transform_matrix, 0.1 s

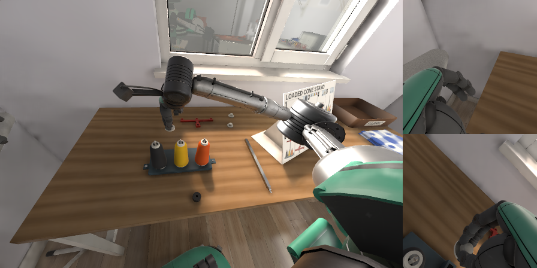R 510 -125 176, 2 0 -100, 99 -14 2, 9, tips 16 34 124, 23 55 124, 6 60 125, -10 43 56, -22 42 51. L 522 224 258, 21 -43 -88, -91 -41 -1, 58, tips 15 -10 125, 24 -83 126, 6 -83 126, -10 -40 66, -22 -40 59. Base. Head -28 34. Camera 164 -41 475, 61 -38 -69, -45 -89 9
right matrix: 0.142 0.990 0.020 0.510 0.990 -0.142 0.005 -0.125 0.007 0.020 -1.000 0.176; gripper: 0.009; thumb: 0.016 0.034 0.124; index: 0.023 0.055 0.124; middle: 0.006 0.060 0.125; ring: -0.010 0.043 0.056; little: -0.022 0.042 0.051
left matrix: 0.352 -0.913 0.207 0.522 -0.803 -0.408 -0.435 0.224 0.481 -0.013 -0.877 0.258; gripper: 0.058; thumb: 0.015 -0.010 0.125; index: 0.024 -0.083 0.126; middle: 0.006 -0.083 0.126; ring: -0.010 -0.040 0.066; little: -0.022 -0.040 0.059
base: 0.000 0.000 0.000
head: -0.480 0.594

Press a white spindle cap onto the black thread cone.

right matrix: 0.141 0.990 0.010 0.481 0.990 -0.141 0.002 -0.110 0.004 0.010 -1.000 0.186; gripper: 0.000; thumb: 0.016 0.046 0.120; index: 0.022 0.051 0.123; middle: 0.006 0.052 0.122; ring: -0.011 0.043 0.055; little: -0.021 0.041 0.051
left matrix: 0.352 -0.913 0.207 0.522 -0.803 -0.408 -0.434 0.224 0.481 -0.013 -0.877 0.258; thumb: 0.015 -0.009 0.125; middle: 0.006 -0.082 0.126; little: -0.021 -0.040 0.059
